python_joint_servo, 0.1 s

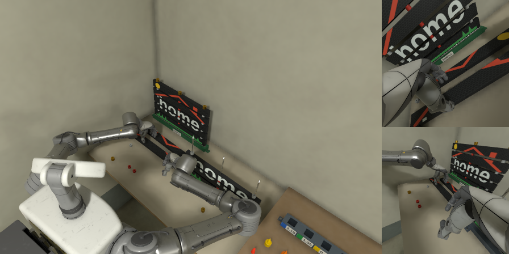R joints 70 48 -80 122 52 -40 78, 546 52 164, -28 41 -87, 84 55 -1, 15, tips 16 29 122, 17 73 124, 7 47 80, -11 43 72. L joints 42 51 -43 94 43 -62 38, 737 317 72, 0 0 -100, -99 13 0, 59, tips 12 -13 134, 25 -89 136, 7 -88 135, -11 -89 131. Torso joints 702. Base. Camera -131 -519 1270, 62 39 -68, 56 -83 4
right.servo_j([1.229, 0.841, -1.401, 2.129, 0.900, -0.697, 1.367])
right.gripper.move(0.015)
right.move_thumb(0.016, 0.029, 0.122)
right.move_index(0.017, 0.073, 0.124)
right.move_middle(0.007, 0.047, 0.080)
right.move_ring(-0.011, 0.043, 0.072)
left.servo_j([0.726, 0.897, -0.758, 1.646, 0.751, -1.086, 0.665])
left.gripper.move(0.059)
left.move_thumb(0.012, -0.013, 0.134)
left.move_index(0.025, -0.089, 0.136)
left.move_middle(0.007, -0.088, 0.135)
left.move_ring(-0.011, -0.089, 0.131)
torso.move(0.702)
base.move(0.000, 0.000, 0.000)

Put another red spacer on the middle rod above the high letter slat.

right.servo_j([1.201, 0.688, -1.414, 2.035, 0.772, -0.742, 1.458])
right.move_index(0.018, 0.073, 0.124)
right.move_ring(-0.011, 0.043, 0.071)
left.servo_j([0.726, 0.897, -0.758, 1.646, 0.753, -1.086, 0.664])
left.move_thumb(0.013, -0.013, 0.134)
left.move_ring(-0.011, -0.090, 0.131)
